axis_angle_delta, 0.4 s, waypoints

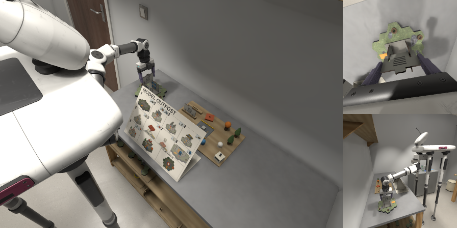R 743 385 118, 3 -18 -98, 100 6 1, 91. Base. Camera 105 -461 931, 49 46 -74, 74 -67 7

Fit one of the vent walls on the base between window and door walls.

position: 0.0 0.0 -2.7; rotation: 0.89 -0.44 0.10 0.1; gripper: 8.7
base: 0.0 0.0 0.0
